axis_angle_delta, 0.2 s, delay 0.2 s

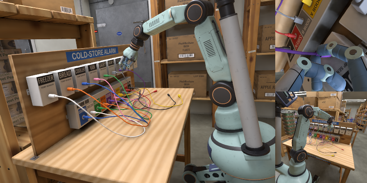R 553 -136 219, 57 1 -82, 82 1 57, 17, tips 0 27 97, 10 -6 138, -9 -6 139. Base. Camera 43 893 371, 37 -89 -26, -93 -36 -8

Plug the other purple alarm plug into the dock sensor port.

position: -1.0 0.0 -0.2; rotation: 0.02 -1.00 -0.08 0.4; gripper: 1.2; thumb: 0.0 0.1 0.3; index: -0.4 0.4 0.0; middle: 0.4 0.3 0.0
base: 0.0 0.0 0.0
